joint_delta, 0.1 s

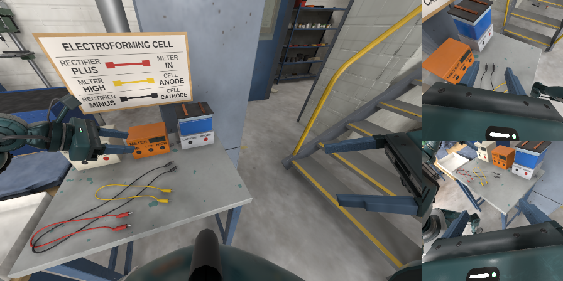R joints -5 52 50 142 -61 90 -21, 275 -241 281, 37 77 -52, 92 -40 7, 110. L joints 15 60 4 126 -92 69 -24, 443 242 219, 54 -61 -57, -81 -56 -16, 56. Torso joints 409. Base. Camera 115 -2 487, 78 -2 -63, -3 -100 0

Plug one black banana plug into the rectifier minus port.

L520463411460427487521472 B500500500
